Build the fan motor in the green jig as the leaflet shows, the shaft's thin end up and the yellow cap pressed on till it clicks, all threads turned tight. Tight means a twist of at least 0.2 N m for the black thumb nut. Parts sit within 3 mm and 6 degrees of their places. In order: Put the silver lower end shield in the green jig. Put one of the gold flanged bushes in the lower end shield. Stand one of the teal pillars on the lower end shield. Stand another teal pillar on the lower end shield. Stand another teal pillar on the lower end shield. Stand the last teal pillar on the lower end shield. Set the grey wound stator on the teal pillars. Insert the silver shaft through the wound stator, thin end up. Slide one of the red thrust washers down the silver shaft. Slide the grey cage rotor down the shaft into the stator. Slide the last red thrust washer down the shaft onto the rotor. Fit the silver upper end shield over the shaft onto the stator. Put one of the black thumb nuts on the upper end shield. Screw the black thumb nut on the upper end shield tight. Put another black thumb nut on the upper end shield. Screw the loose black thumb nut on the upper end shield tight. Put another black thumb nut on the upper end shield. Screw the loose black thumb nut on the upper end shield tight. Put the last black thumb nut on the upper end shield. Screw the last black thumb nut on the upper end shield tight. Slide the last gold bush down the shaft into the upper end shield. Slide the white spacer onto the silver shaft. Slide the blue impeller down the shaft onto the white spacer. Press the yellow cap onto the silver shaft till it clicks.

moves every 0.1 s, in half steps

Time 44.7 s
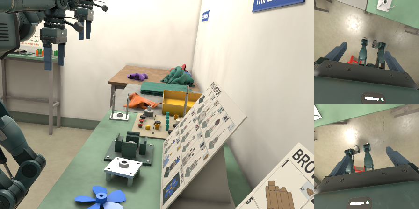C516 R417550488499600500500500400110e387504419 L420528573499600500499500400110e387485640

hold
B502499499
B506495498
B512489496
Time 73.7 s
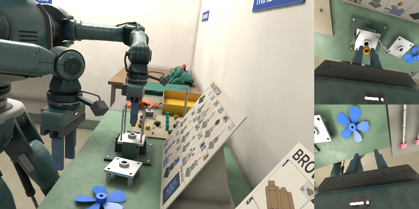C516 R457584388500600501486501401043e398519341 L488583465499600500495500400021e478516539

hold
L500500500
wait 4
L500512498
L500524498500500498500
L500530500
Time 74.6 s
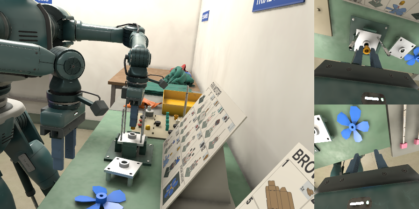C516 R457584388500600501486501401043e398519341 L488586465500600500495500400021e478518538

L500526500
L500520500
L500514500
L500508500
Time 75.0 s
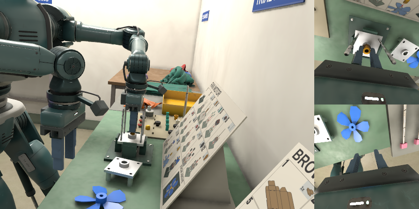C516 R457584388500600501486501401043e398519341 L488591465500600500495500400021e478520538

hold
hold
hold
L500508500
L500516500
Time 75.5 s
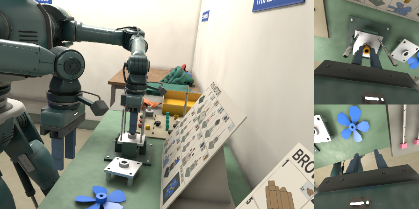C516 R457584388500600501486501401043e398519341 L488592465500600500495500400021e478521538

L500514500
L500506500
hold
hold
L500502500500500500510
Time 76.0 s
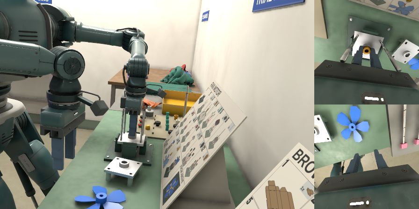C516 R457584388500600501486501401043e398519341 L488594465500600500495500400021e478522538

L500502500500500500509
hold
hold
L500488500
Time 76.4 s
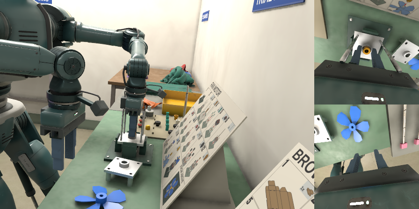C516 R457584388500600501486501401043e398519341 L488594465500600500495500400030e478522538

L500468500
L500442500
L500424498
L500418498e498450502
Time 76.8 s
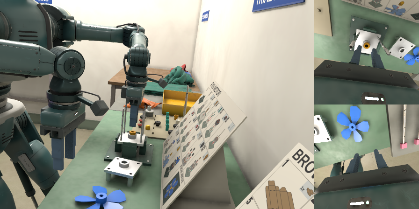C516 R457584388500600501486501401043e398519341 L488583465500600500495500400030e478517539

L500418500e497454504
L501430504e497466508
L506448511e496474512
L517468529500502500497
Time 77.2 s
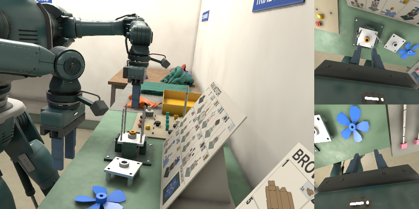C516 R457584388500600501486501401043e398518341 L489568466500600500495500400030e477508540

L532480554500504500500
L542494576500504500500
L550504589500504500500
L551516594500504500500
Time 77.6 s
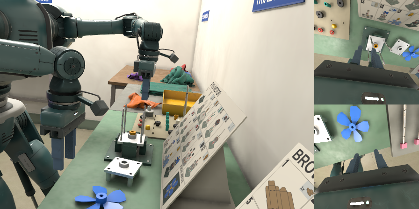C516 R457584388500600501486501401043e398518341 L497566480500600500492500400027e475508552

L554522592500504500500
L552528590500504500500
L550534589502504500500
L550538589502504500500
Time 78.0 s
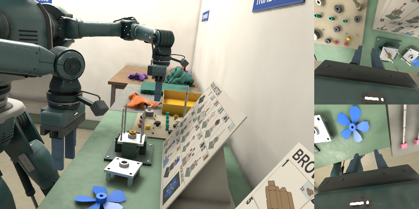C516 R457584388500600501486501401043e398518341 L508572500500600500489500401027e470513565

L549544585500506500500e482514536
L545552581
L542562576500504500500
L534568562500504500500
